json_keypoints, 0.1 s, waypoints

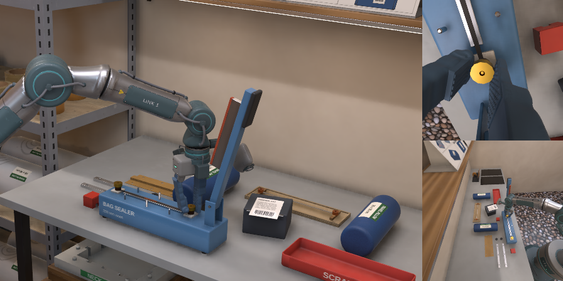R 385 -554 93, 0 0 -100, 69 -72 0, 22. Base. Camera -1103 -1044 854, 90 27 -34, 31 -95 4
{"arm": {"points": [384.5, -553.6, 213.5, 370.1, -538.5, 93.5, 399.4, -568.8, 93.5]}, "base": [0.0, 0.0, 0.000]}

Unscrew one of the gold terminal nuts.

{"arm": {"points": [386.6, -555.2, 213.4, 379.7, -548.1, 93.4, 393.9, -562.2, 93.4]}, "base": [0.3, -0.2, 0.000]}
